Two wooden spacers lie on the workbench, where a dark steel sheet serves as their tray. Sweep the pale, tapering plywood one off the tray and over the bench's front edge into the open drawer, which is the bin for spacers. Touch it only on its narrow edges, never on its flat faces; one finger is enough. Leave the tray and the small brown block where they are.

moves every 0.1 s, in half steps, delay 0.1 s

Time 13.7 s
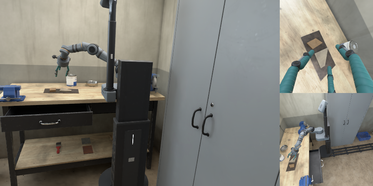C516 R318599717464577553457436563089e403537677

hold
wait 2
R498502504500500500493
R492510524
R483520546500500500481
R474536570
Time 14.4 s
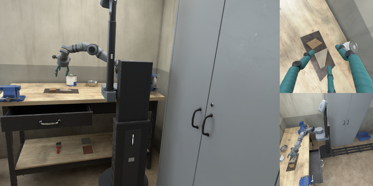C516 R317600719464577553457436563084e402537678

R470546582500498500481
R470558585
R470564579500498503485
R475570567
R481572553
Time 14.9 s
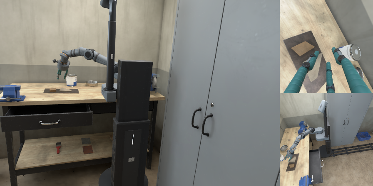C516 R310613740464577553456436563051e393550688

R487564536
R492548521
R497526508
hold
R500500500
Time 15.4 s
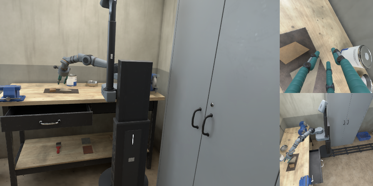C516 R307627749464577553456436563051e389562692

hold
R500504500
R500522503499500499500
R501540504499502499500
R503546500497502497500
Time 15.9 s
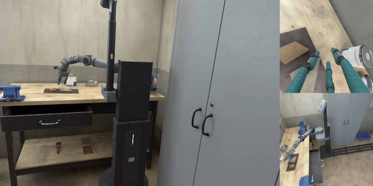C516 R307630749464577552456436564051e389564693

R506540492
R513526485497500500500
R518512481497500500500
R519502477
R520502471
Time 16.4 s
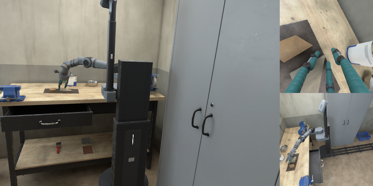C516 R309638746465579551456438565051e390566692

R518500464499500499500
R517500460497502497500
R516500453496502496500
R518502446496504496500
R520502436494504497500
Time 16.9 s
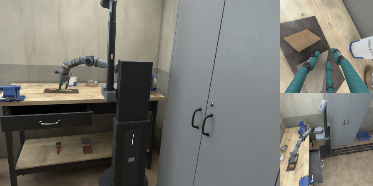C516 R314638736467580550456440566051e394562689

R520502427494504497500
R520500424493504495500
R519502423495504494500
R516504423495504494500
R515508421493504495500
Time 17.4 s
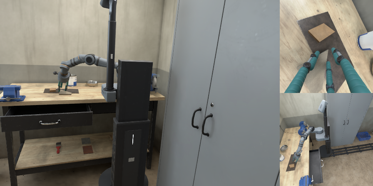C516 R319638718471583547456444571051e397558680

R513508423494506497500
R512506421494506497500
R509504418493504495500
R508502417493504495500
R508500420494504497500
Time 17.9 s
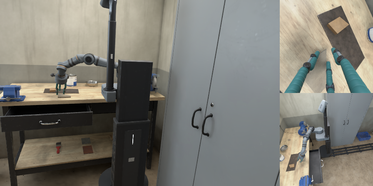C516 R323640696475586544458450575051e396556669

R505500420494504497500
R503500424494504497500
R500502426494504497500
R500502435494504497500
R501502445494502497500
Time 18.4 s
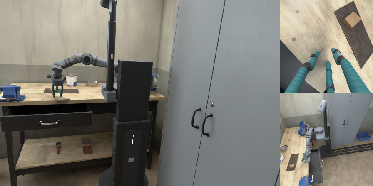C516 R324640673480589540459455580051e393556656

R500500456496502498500
R499500466
R498500480
hold
R501500501499500499500
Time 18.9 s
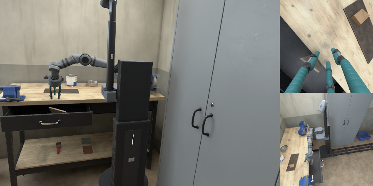C516 R324640664481590538460457581051e392556652

hold
hold
hold
hold
R497482506500500500508
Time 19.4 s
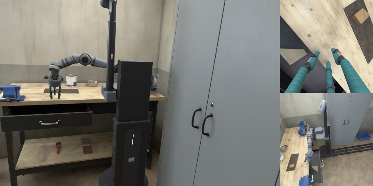C516 R324640664482591538460458581051e392556652

R495462510501500501540
R494436514501500501540
R495418518500500500540
R491404522500500500540
R491406522500500500540
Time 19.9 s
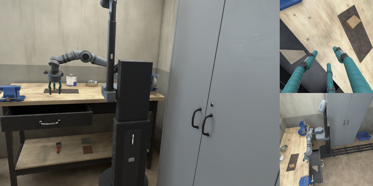C516 R323627667481590538460457581070e393549654

R492420518500502500540
R495438515501502499540
R497466508501500499500
hold
hold
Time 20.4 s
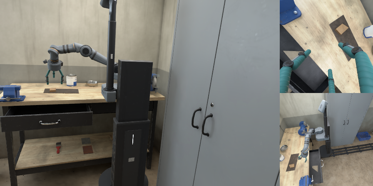C516 R321609672481591538460458581114e393539656

hold
hold
hold
hold
hold
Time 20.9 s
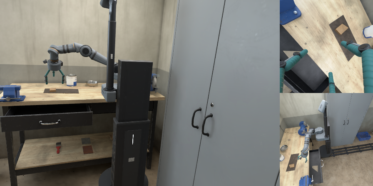C516 R321609672481590538460457581127e393539656

hold
hold
hold
hold
hold
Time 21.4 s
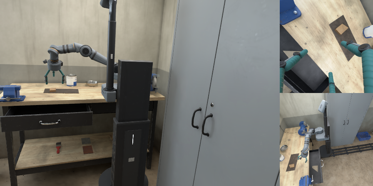C516 R321609672481590538460457581127e393539656

done
